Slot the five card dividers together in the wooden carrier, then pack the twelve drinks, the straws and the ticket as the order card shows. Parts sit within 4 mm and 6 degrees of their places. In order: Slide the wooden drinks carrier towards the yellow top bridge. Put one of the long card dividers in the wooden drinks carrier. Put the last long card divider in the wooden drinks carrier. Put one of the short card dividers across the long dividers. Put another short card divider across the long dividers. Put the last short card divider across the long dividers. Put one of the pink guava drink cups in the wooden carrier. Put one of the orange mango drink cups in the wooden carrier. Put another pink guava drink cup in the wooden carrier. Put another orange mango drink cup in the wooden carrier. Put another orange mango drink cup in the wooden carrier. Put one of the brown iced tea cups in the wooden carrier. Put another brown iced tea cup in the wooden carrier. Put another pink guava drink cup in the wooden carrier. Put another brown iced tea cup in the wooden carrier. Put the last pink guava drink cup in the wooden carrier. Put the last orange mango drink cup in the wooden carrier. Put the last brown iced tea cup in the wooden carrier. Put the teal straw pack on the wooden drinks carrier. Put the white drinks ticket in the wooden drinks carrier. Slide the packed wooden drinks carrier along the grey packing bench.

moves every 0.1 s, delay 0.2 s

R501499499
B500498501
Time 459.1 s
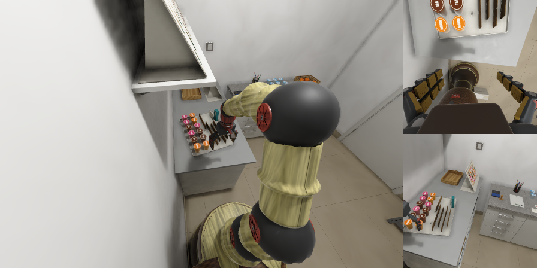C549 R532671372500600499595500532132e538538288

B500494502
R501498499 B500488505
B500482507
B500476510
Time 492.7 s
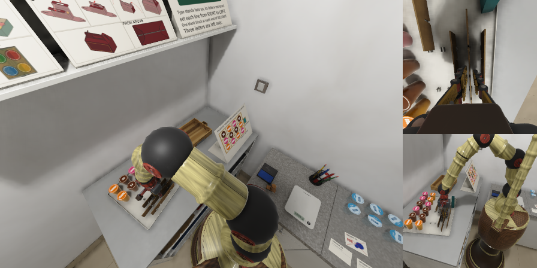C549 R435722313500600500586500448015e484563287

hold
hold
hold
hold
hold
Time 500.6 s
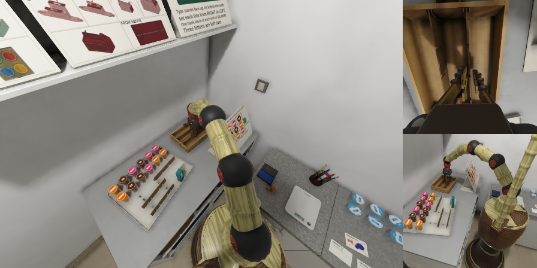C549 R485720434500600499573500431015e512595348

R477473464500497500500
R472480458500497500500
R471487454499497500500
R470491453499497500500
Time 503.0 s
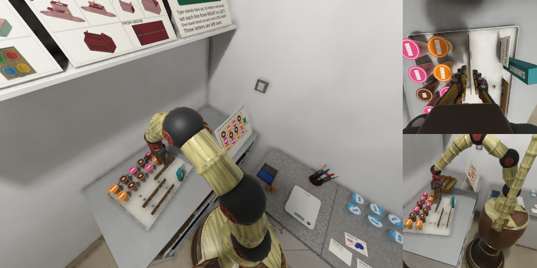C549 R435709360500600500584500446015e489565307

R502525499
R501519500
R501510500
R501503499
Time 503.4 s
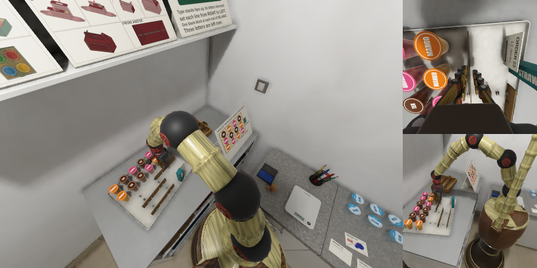C549 R436721360501600499584499446015e486572310

hold
R502498499500500501485
hold
R501498499500500500500
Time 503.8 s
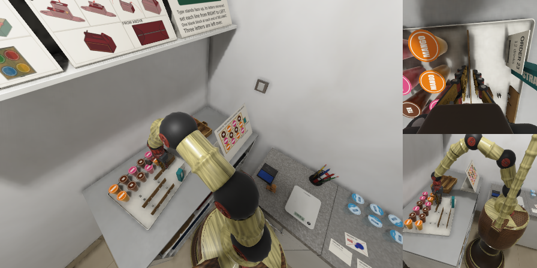C549 R435722360500600500584500446015e485573311

R501499499
hold
hold
hold
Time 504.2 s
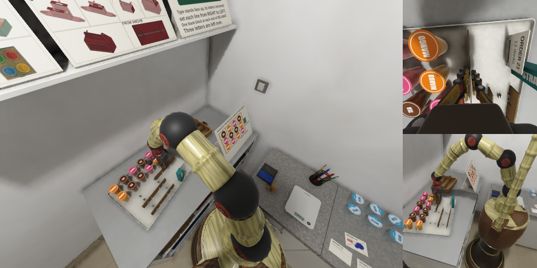C549 R435722360500600499584500446003e485573311

hold
hold
hold
hold
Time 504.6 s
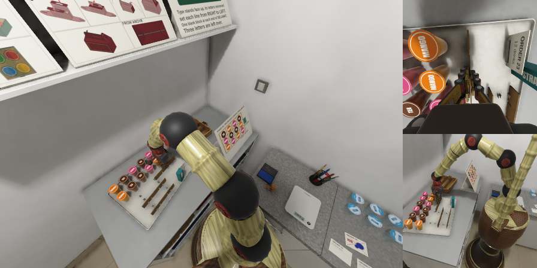C549 R435722360500600499584500446002e485573311

hold
R501493499
R501489499
R501485500
R503483501
R506475508500497500500
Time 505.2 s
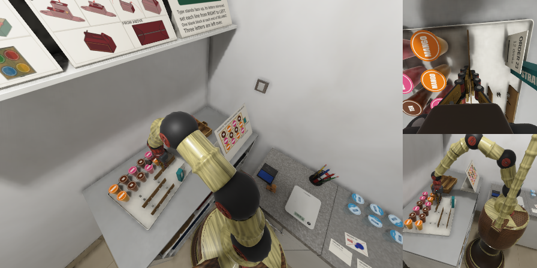C549 R436720360500600499584500446002e486571310

R511470516500493500500
R519470529501488501500
R526476539501483501500
R529483545501481500500
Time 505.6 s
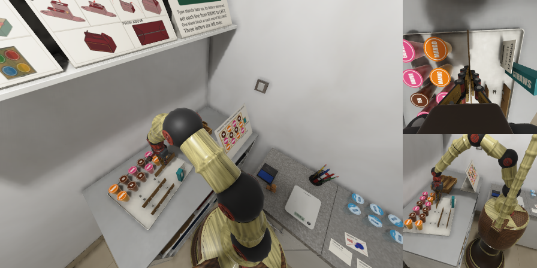C549 R438710365499600500588500452002e492566310

R529489547501480500500
R529494547502480500500
R530496546502480500500
R530496546502480500500
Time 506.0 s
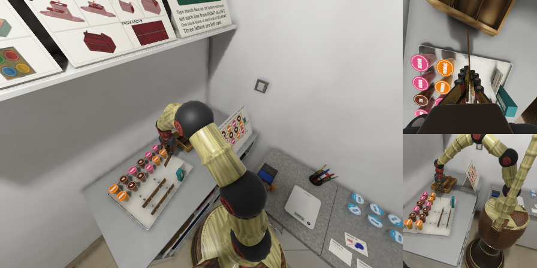C549 R447705381498600500597502474002e497567316

R530496546502480500500
R530497546502480500500
R529497546503480500500
R529497546503480500500
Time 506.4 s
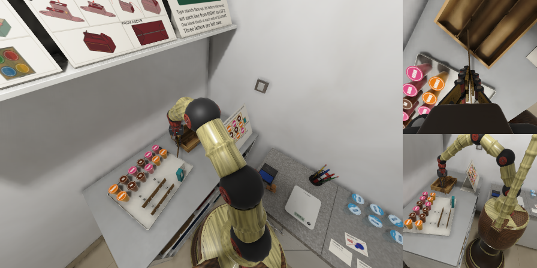C549 R461704402497600501600503506002e504572327

R530497546503480500500
R530497546502481500500
R530498546502481500500
R529498546503480500500
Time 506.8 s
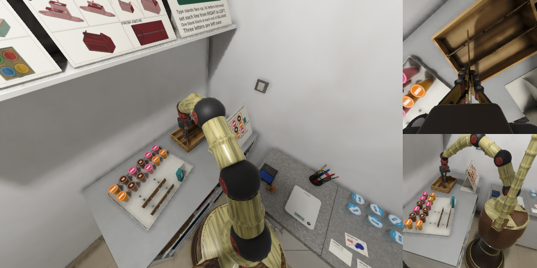C549 R471703419496600502595503531002e508577334

R529499546503480499500
R528500544503481499500
R526501540502483500500
R520503529502487500500
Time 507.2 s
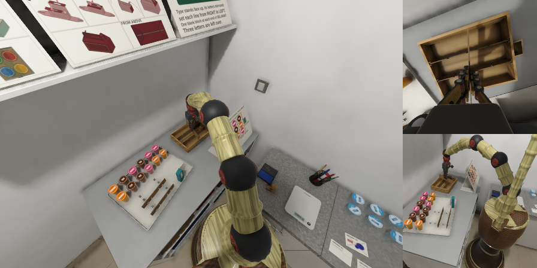C549 R483703441496600503580501559002e514591347

R514504519502491500500
R507503508
hold
hold
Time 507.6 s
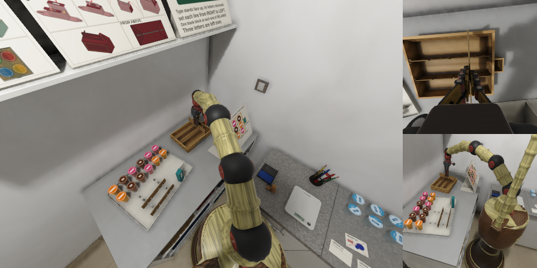C549 R490706452495600504569501572002e517599352

hold
hold
hold
R499501498
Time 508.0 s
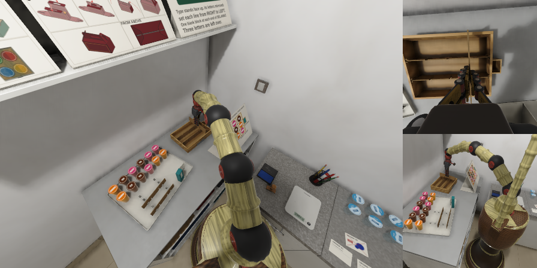C549 R491706453495600505569500572002e517598353

R499504497500500499500
R499507497
R501509498
R502509498
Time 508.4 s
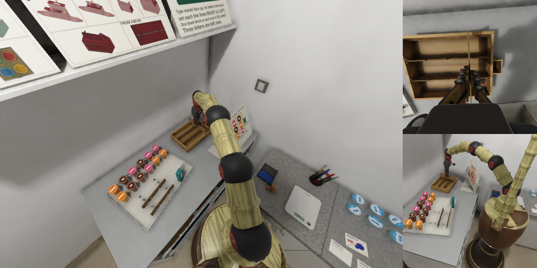C549 R490707452496600504569500572002e517599353

R502510498
R500511499499500499500
R499513499497500497500
R499517500497500497500
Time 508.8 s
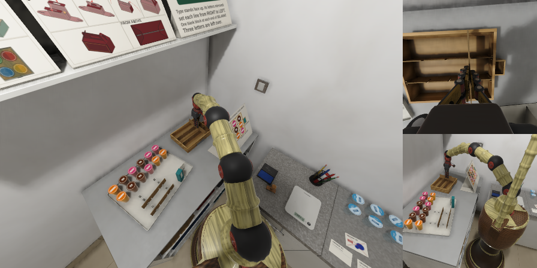C549 R490712452496600504569500572002e516602354

R500519500498500498500
R500515499499500498500
R500509499
R500503498
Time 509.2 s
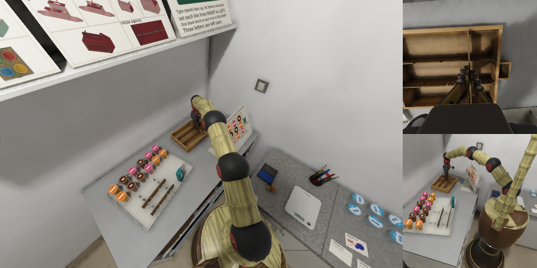C549 R490720452500600500569500572002e515611356

hold
hold
R501500499
R501500499499500501510
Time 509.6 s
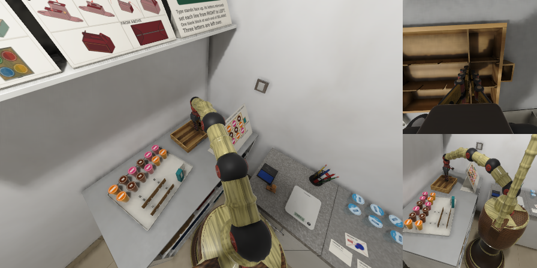C549 R490721453501600500569499572002e514612357

R501500499500500501509
R501500499500500500500
hold
hold
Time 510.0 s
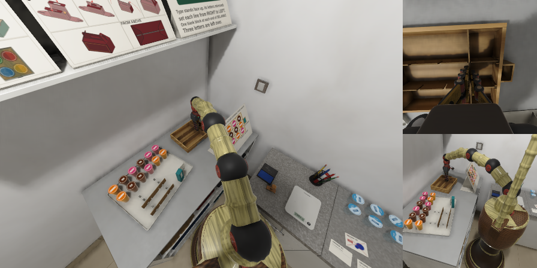C549 R490721453501600499569500572003e514613357

hold
R501497498
hold
hold
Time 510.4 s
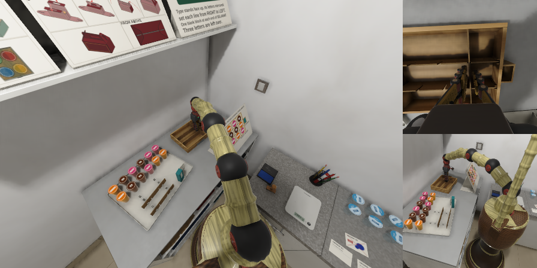C549 R490722452501600499569500572015e514613357

hold
R501489498
R500479497
R498463493500501500500
R495456486500503500500
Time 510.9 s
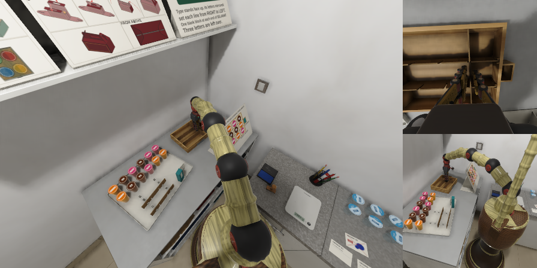C549 R490720452501600499569500572015e514612356

R488463471500508500500
R481480456500512500500
R476495447500514500500
R475499447500515500500
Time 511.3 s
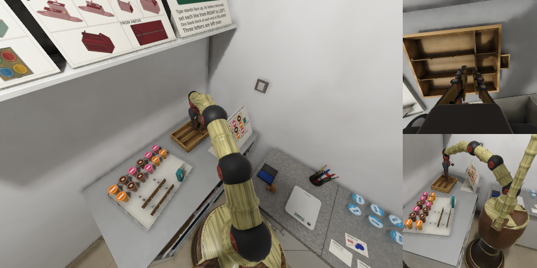C549 R486706444501600500574500567015e513598351

R475501446499515500500
R476501446499515501500
R476501446499515501500
R477501446499516501500
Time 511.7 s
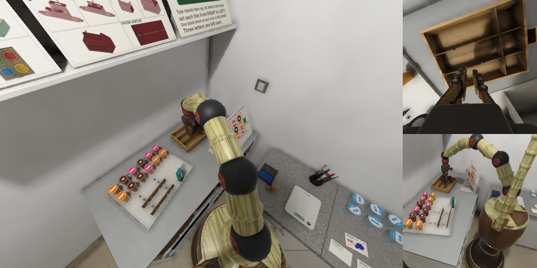C549 R475706420501600501588499547015e508579336

R476501446499515500500
R476501446499515500500
R476501446499515501500
R476502446499515501500
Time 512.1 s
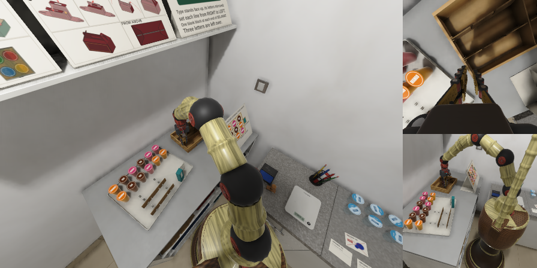C549 R466707401501600501596499530015e505573328

R476501447499515501500
R476501447499515501500
R476501446499515501500
R476501446499515500500
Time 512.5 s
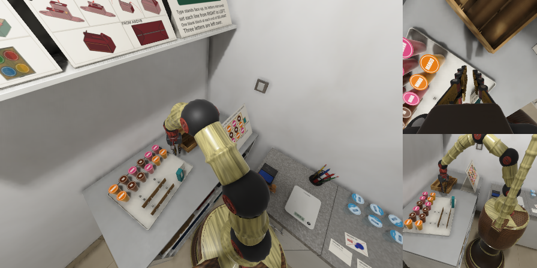C549 R455708379500600501600500508015e500567317

R476501446499515500500
R476502446499515501500
R476501446499515501500
R476501447499515501500
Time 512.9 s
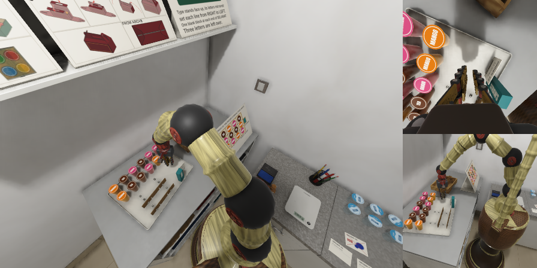C549 R445709357501600501599499486015e495563306

R476502447499515501500
R476503446499515501500
R476503449499515501500
R479505453499514501500
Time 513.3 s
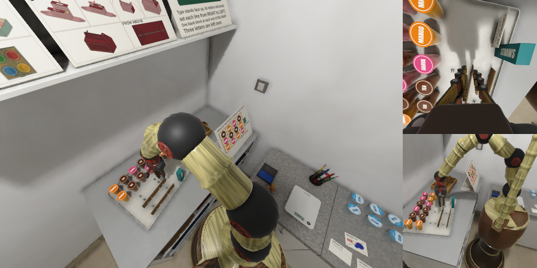C549 R434711333500600501593500463015e489560293

R484507465499510501500
R490507477499506501500
R496504489
hold
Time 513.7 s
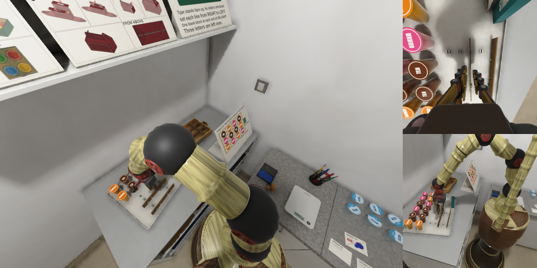C549 R427714319500600501586500450015e485561288

hold
hold
R501502500
R501507500
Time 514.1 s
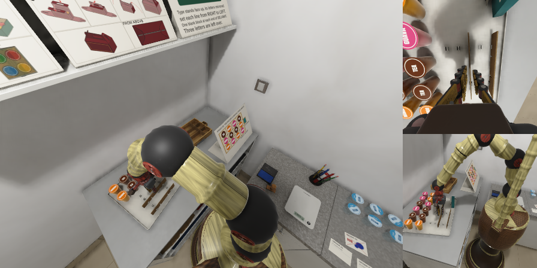C549 R427715317500600500586500449015e484562286

R502511500
R501511500500500500500
R502511499
R502509499
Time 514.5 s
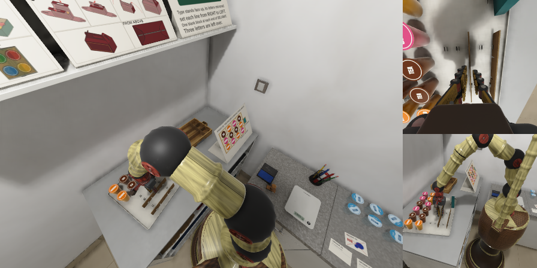C549 R427718318500600500586500449015e483563287

R502505499
hold
hold
R501498499500500500485
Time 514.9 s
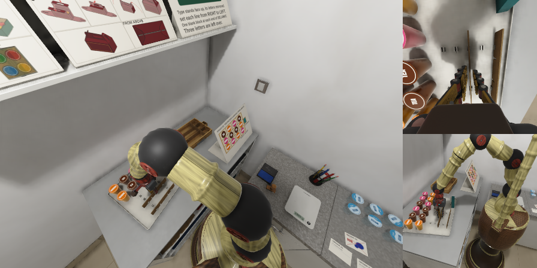C549 R427722317500600500586500449015e481566288

hold
hold
hold
hold
hold
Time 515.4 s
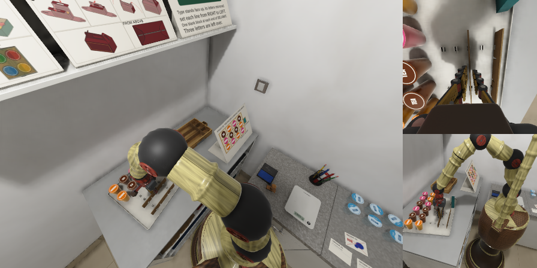C549 R427722317500600500586500449008e481566289

hold
hold
R501494499
R501489499
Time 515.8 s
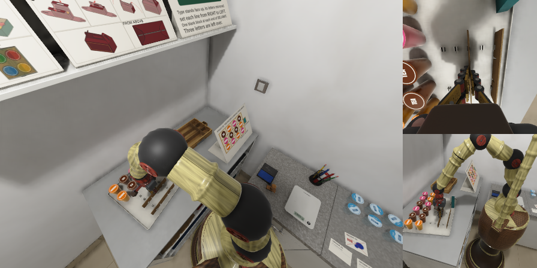C549 R427722317500600500586500449002e480566289

R501486500
R502484500
R503476501
R504466503500499500500
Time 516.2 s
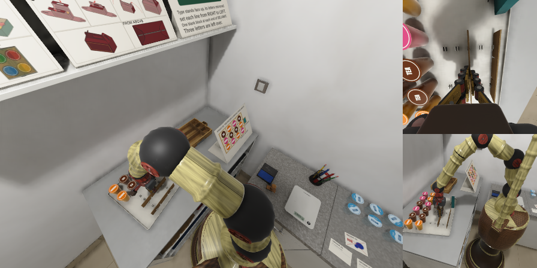C549 R427718317500600500586500449002e482564288

R508456510500497500500
R514453516500494500500
R520456526500491500500
R525463533500488499500
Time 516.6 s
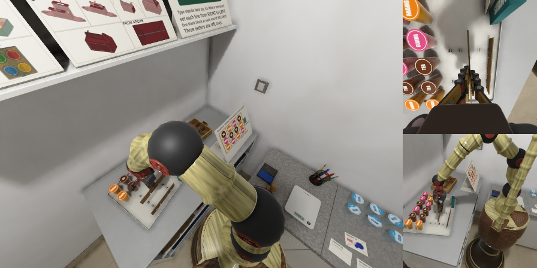C549 R430702321499600500588501452002e492554285

R530474539501486499500
R532482543501485500500
R534490545501485500500
R534494546502485499500
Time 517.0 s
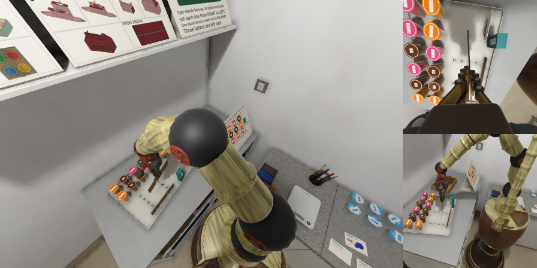C549 R440690336498600500595501470002e502549288

R533497546502484499500
R532498546502484500500
R530498548502484500500
R528498549502484500500
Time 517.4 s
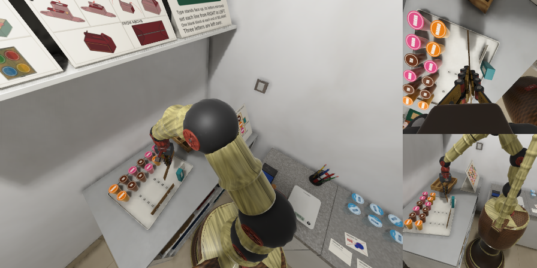C549 R451689353498600500599502489002e506550293

R526498551502484499500
R525499551502484499500
R522499552502483500500
R520499552502483500500
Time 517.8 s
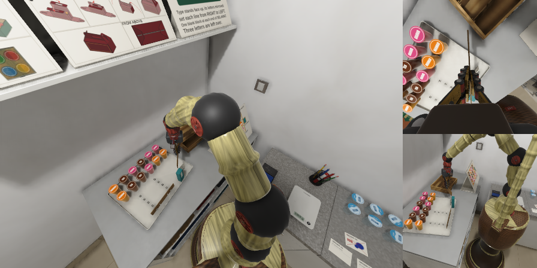C549 R462689373498600501599502511002e509552302

R518498553502484500500
R517498553502484500500
R515498554502484500500
R513500554502485500500
